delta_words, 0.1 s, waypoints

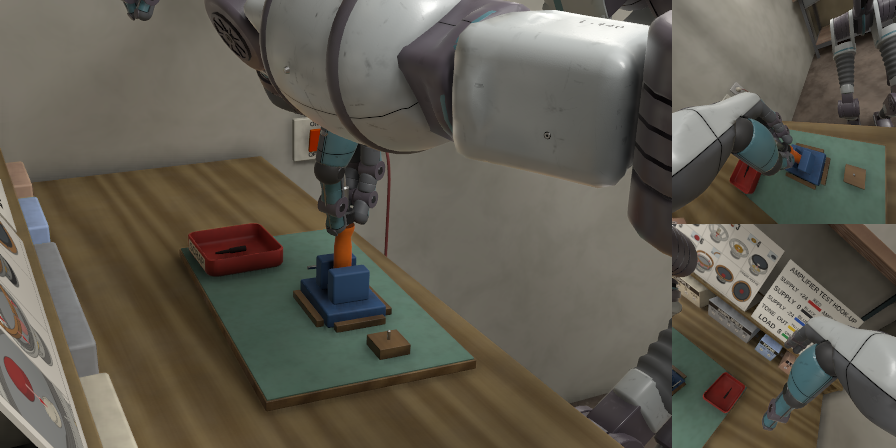R -158 135 1039, 0 100 0, -84 0 -54, 119, tips 21 -14 152, 30 130 154, 6 130 155. L 13 325 856, 0 100 0, -44 0 -90, 16, tips 23 -39 154, 33 -75 155, 9 -77 155. Camera 451, 1 37 93, 100 -2 0

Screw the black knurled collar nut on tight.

R right 0 L right 0 ccw 16 open 2t499501500i500499500m500498500
